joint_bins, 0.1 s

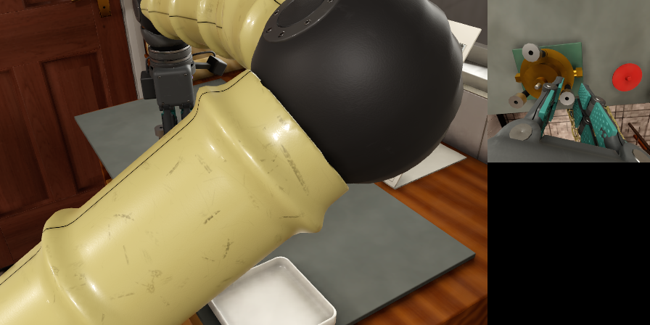R joints 131 31 66 108 -57 -80 -72, 652 -39 1001, 0 1 -100, -67 -75 -1, 29. Torso joints 455. Camera 197 -589 1405, 63 57 -53, 65 -76 -5

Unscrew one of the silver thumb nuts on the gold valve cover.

133 126 122 128 132 132 166 79 128
